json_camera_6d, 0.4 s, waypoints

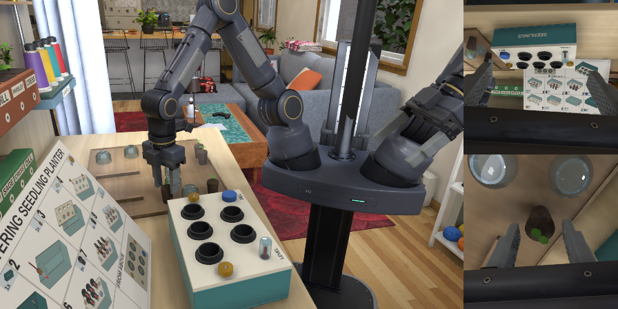R -176 83 889, -1 91 42, 82 25 -52, 48. L 315 -15 635, -69 68 25, 8 41 -91, 110. Base. Camera 1364, 2 -91 -41
{"right": {"position": [-0.176, 0.083, 0.889], "rotation": [0.572, -0.334, 0.749, 0.820, 0.247, -0.516], "gripper": 0.048}, "left": {"position": [0.315, -0.015, 0.635], "rotation": [0.720, 0.607, 0.335, 0.079, 0.409, -0.909], "gripper": 0.110}, "base": [0.000, 0.000, 0.000]}

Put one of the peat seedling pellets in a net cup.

{"right": {"position": [-0.176, 0.083, 0.889], "rotation": [0.572, -0.331, 0.751, 0.820, 0.247, -0.516], "gripper": 0.041}, "left": {"position": [0.315, -0.016, 0.635], "rotation": [0.720, 0.607, 0.335, 0.079, 0.409, -0.909], "gripper": 0.110}, "base": [0.000, 0.000, 0.000]}
